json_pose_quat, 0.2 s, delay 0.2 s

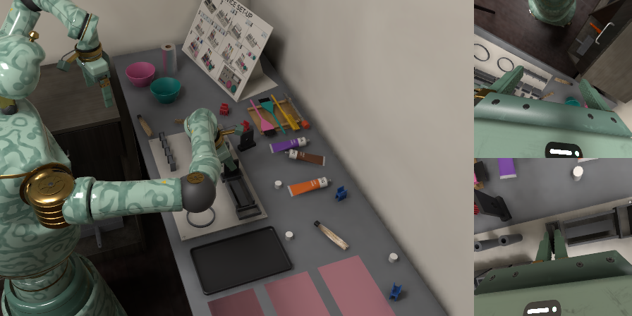R 602 -199 60, 41 -13 -90, -31 -95 0, 8. L 339 76 288, 0 0 -100, 0 100 0, 110. Base. Camera -38 -1074 1160, 43 57 -70, 80 -60 0
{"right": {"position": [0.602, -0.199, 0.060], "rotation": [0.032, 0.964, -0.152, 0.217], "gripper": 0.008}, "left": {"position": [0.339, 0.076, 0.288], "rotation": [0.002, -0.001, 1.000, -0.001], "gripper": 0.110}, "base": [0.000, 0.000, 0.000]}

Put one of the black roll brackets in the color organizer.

{"right": {"position": [0.602, -0.200, 0.056], "rotation": [0.030, 0.966, -0.152, 0.206], "gripper": 0.000}, "left": {"position": [0.341, 0.076, 0.288], "rotation": [0.001, -0.001, 1.000, -0.001]}}
